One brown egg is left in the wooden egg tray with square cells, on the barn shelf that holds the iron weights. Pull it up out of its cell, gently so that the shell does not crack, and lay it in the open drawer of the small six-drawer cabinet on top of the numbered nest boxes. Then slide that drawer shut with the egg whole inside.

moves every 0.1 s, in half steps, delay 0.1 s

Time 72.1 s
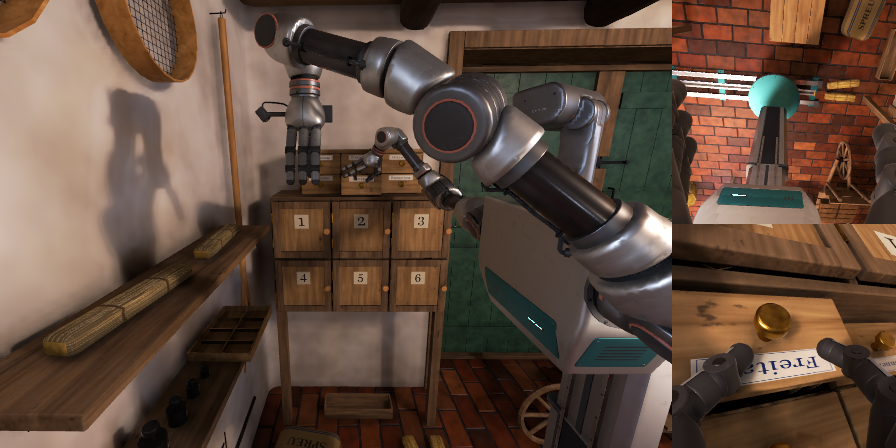C513 R533528610461579547410480460046t500468645i523603629m500532647r477603629e608539552 L486508405500600500502500600126t500576645i523426647m500426647r477426647e543487356

R502502551
R501502541
R501502531t500496501
R501500520
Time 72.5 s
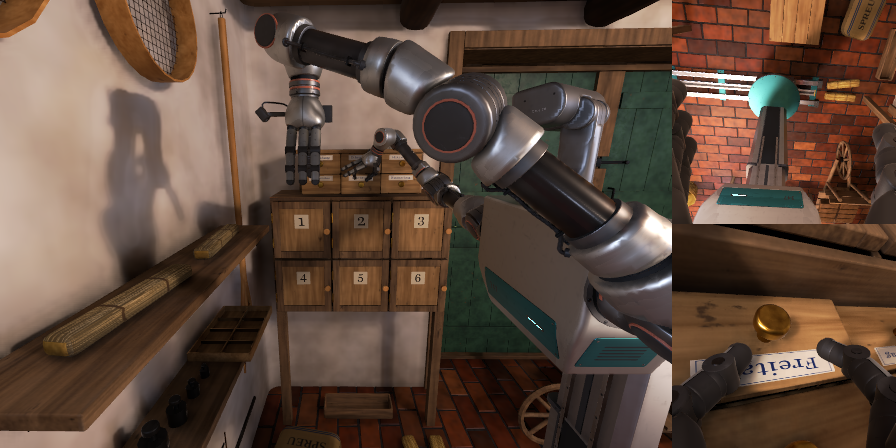C513 R533529619461579547410480461048t500466645i523603629m500532647r477603629e606535552 L486508406500600500502500600126t500576645i523426647m500426647r477426647e543487356

R500498510t500501500
hold
hold
hold
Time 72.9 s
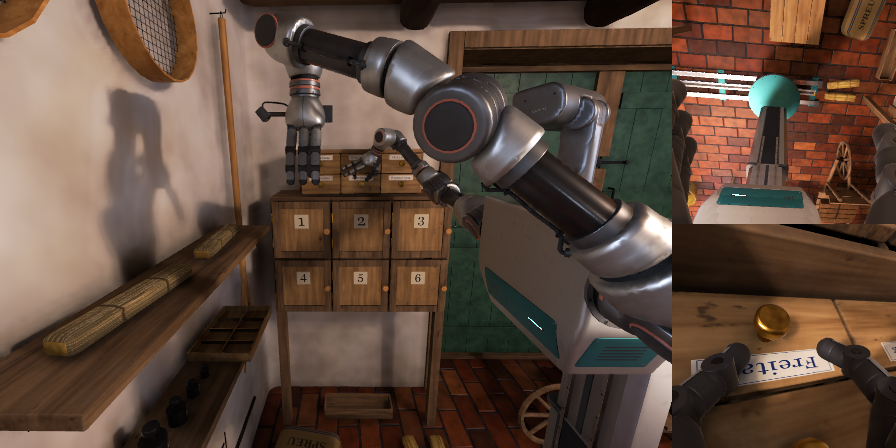C513 R533528620461579547410480461047t500466645i523603629m500532647r477603629e605535552 L486508405500600500502500600126t500576645i523426647m500426647r477426647e543487356

hold
hold
R499498480t500497500m500502500
R499496457t500492500m500507500
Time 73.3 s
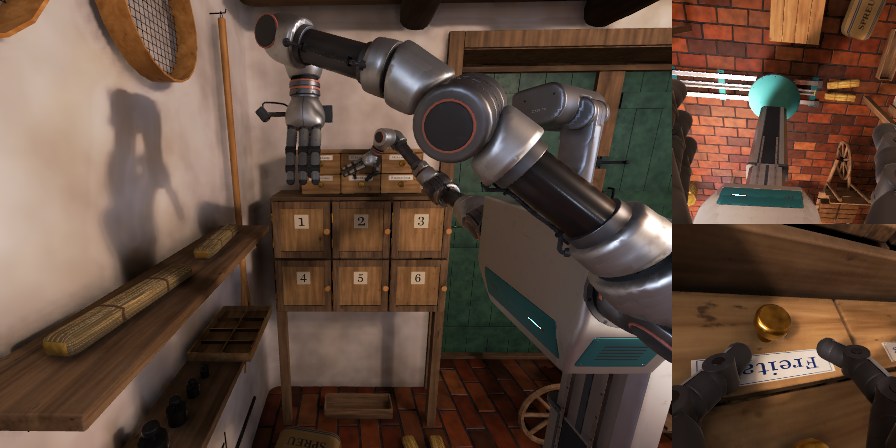C513 R533528620461579547410480461047t500467645i523603629m500532647r477603629e605535552 L486508406500600500502500600126t500576645i523426647m500426647r477426647e543487356

R498492439t500493500m500506500
R498490427t500495500
R497490418
R497490420
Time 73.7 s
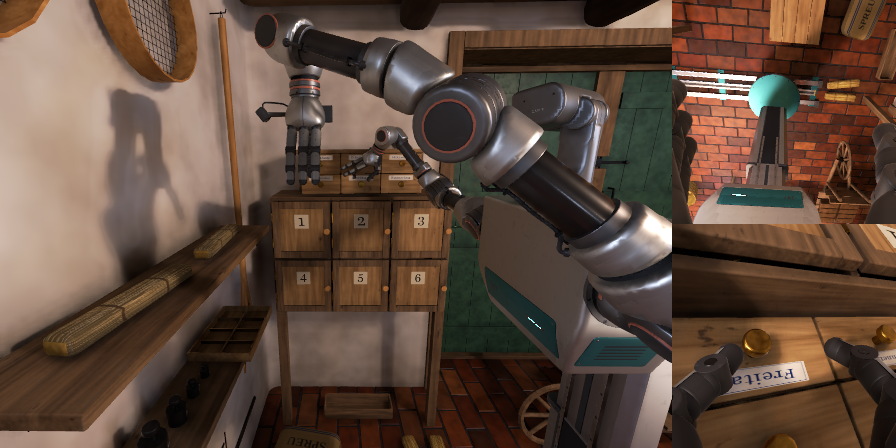C513 R532526603461579548410480461059t500461645i523603629m500537647r477603629e609540553 L486508406500600500502500600126t500576645i523426647m500426647r477426647e543487356

R499492433
R498494449
R499496471
hold
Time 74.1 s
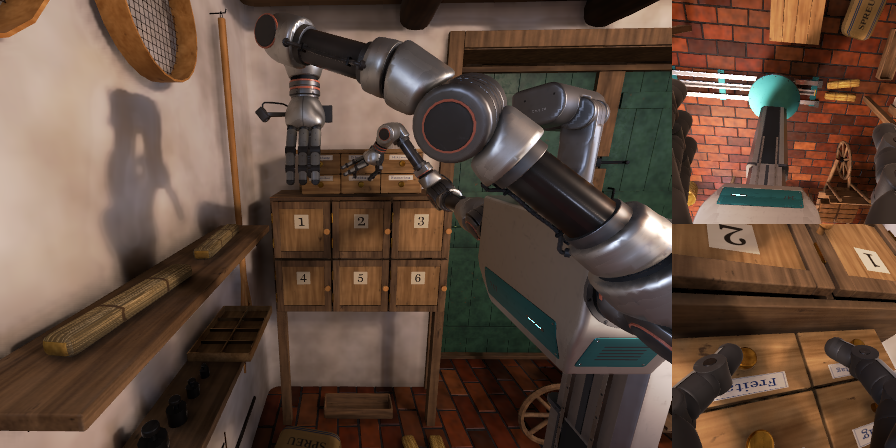C513 R532525593461579548410480460059t500460645i523603629m500537647r477603629e609541553 L486508405500600500502500600126t500576645i523426647m500426647r477426647e543487356

hold
hold
hold
hold
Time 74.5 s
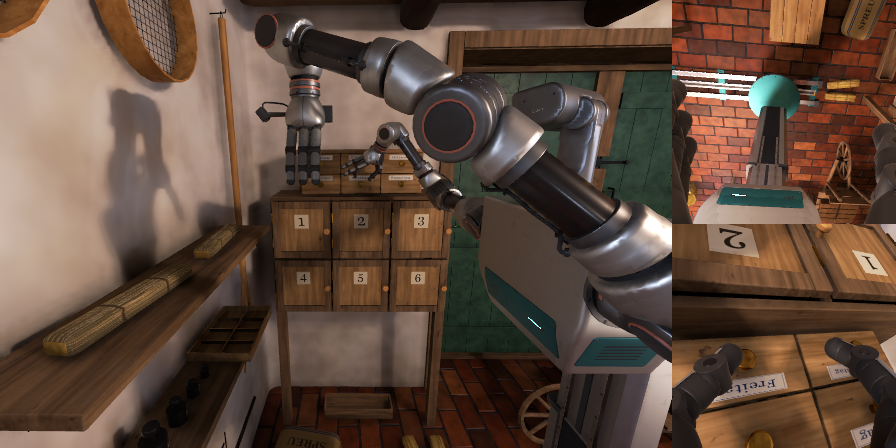C513 R532525592461579547410480461059t500460645i523603629m500537647r477603629e609541553 L486508406500600500502500600126t500576645i523426647m500426647r477426647e543487356

hold
hold
hold
hold
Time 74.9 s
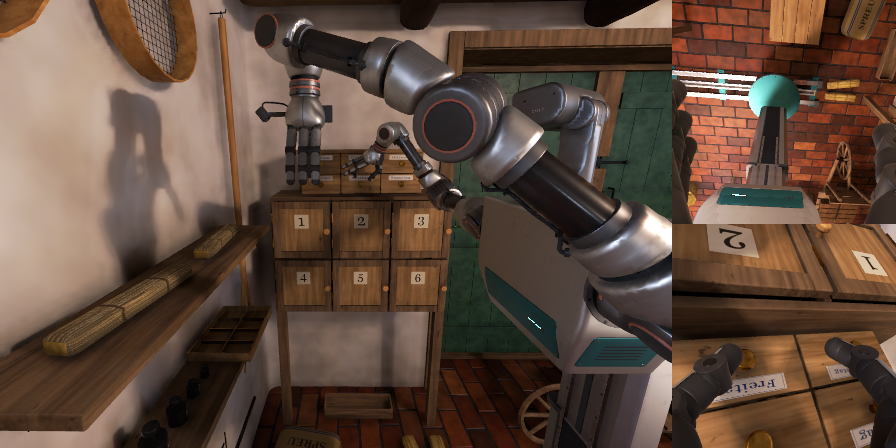C513 R532525592461579547410480460059t500460645i523603629m500537647r477603629e609541553 L486508405500600500502500600126t500576645i523426647m500426647r477426647e543487356

hold
hold
hold
hold
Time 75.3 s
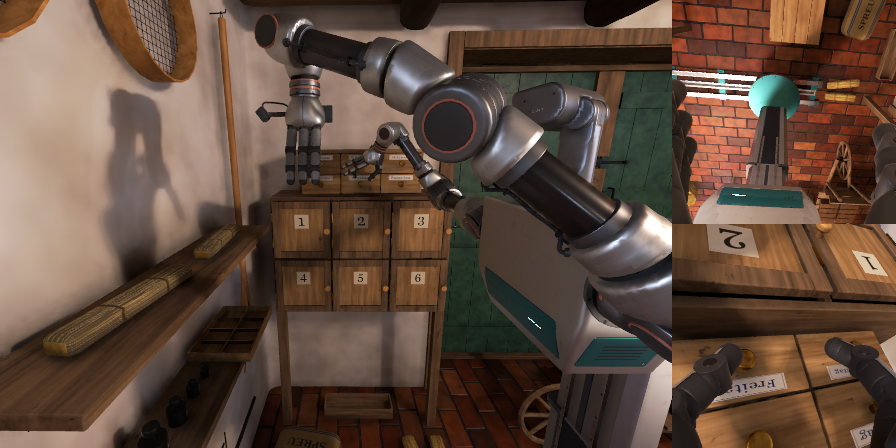C513 R532525592461579547410480460059t500460645i523603629m500537647r477603629e609541553 L486508406500600500502500600126t500576645i523426647m500426647r477426647e543487356

done
